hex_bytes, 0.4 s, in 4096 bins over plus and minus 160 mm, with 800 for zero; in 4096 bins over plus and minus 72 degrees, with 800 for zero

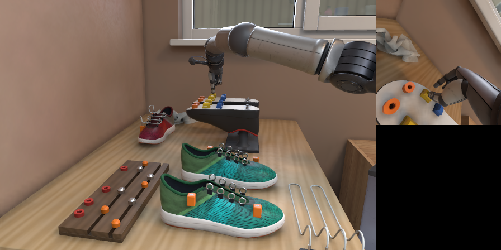R 103 203 1256, 0 100 1, 21 -1 98, 5, tips 12 28 104, 13 53 106, 6 37 62, -8 34 55. Base. Camera 382, 0 27 96, 100 0 0

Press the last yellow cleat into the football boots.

7F87F17F2800804806E3C8017DC805800800800800800800800800800800800800
